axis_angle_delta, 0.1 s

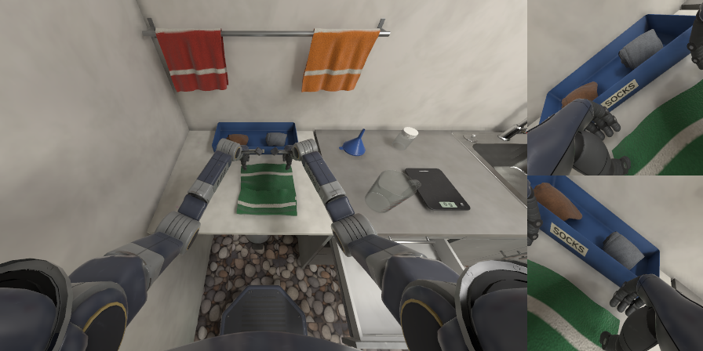R 675 -109 312, 3 8 -100, 100 5 3, 38, tips 15 20 124, 21 73 125, 4 74 125, -12 74 122, -27 76 109. L 676 86 312, 2 -7 -100, -100 6 -3, 38, tips 15 -20 125, 21 -73 125, 4 -73 125, -13 -74 121, -27 -76 109. Base. Head 0 52. Camera 110 0 942, 61 0 -79, 0 -100 0

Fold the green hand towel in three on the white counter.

right position: 0.1 0.0 -0.4; gripper: 3.8; thumb: 0.0 0.0 0.0; index: 0.0 0.0 0.0; ring: 0.0 0.0 0.0; little: 0.0 0.0 0.0
left position: -0.2 0.0 -0.3; gripper: 3.9; thumb: 0.0 0.0 0.0; index: 0.0 -0.1 0.0; middle: 0.0 -0.1 0.0; little: 0.0 0.0 0.0
